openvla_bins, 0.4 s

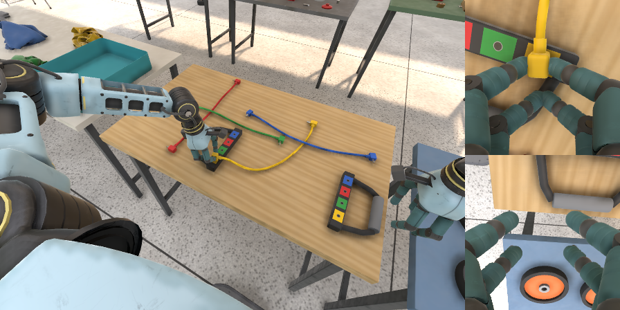R 368 127 444, 0 62 79, 41 -72 56, 41, tips 19 -28 131, 19 28 131, -19 29 130, -19 -29 131. L -78 2 695, 21 58 79, -21 81 -54, 10, tips 19 10 128, 19 -17 130, -19 -4 130, -19 5 130. Base. Camera 590, 0 -62 -79

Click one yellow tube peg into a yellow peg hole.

128 128 129 128 128 128 93 128 128 128 128 128 128 128 128 128 128 128 128 128 120 119 128 128 128 0 128 128 128 128 128 128 128 128 128 128 128 128 128 128 128
